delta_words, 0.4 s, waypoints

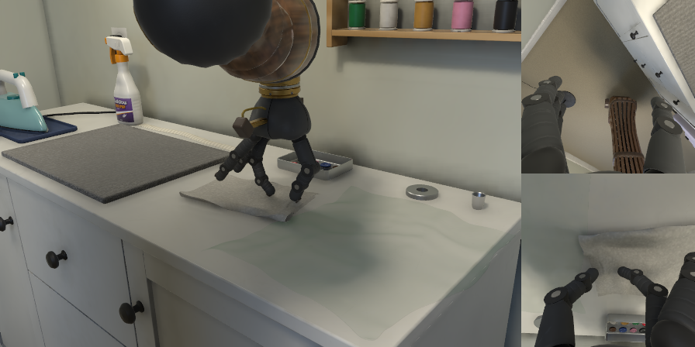R 22 284 711, 0 100 0, -82 0 57, 28, tips 0 -24 145, 23 103 129, 0 22 146, -23 102 129. L -695 84 864, 0 100 0, 100 0 3, 126, tips 0 76 145, 23 -74 147, 0 -74 147, -23 -74 147. Camera 314, -1 34 94, 100 4 0

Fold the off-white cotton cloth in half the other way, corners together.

R left 4 down 4 away 4 tipaway 0 open 1t500500500i500500500m500500500r500499500 L near 1 tipaway 0
